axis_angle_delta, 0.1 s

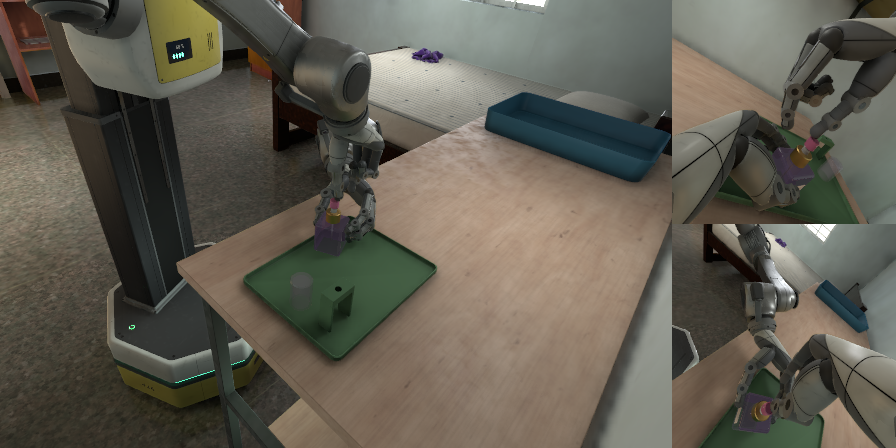R 544 -162 122, -3 -10 -99, 27 96 -11, 14, tips 15 29 134, 16 72 136, 7 47 80, -11 44 71. L 537 -178 50, -11 -92 -37, -99 12 0, 47, tips 13 -17 134, 25 -80 135, 7 -79 135, -10 -78 131. Camera 702 -732 478, -23 77 -59, 94 34 8

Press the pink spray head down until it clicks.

right position: 0.0 -0.1 -0.3; rotation: 0.99 0.04 -0.16 0.6; gripper: 2.4; thumb: -0.1 -0.8 0.0; index: 0.0 0.7 0.0; middle: 0.0 0.0 0.0; ring: 0.0 0.0 -0.1
left position: 0.0 0.0 0.1; rotation: -0.28 -0.87 -0.40 0.1; gripper: 3.2; thumb: -0.2 -3.5 -0.9; index: -0.1 2.0 -0.5; middle: -0.1 1.0 -0.3; ring: 0.0 0.5 -0.1
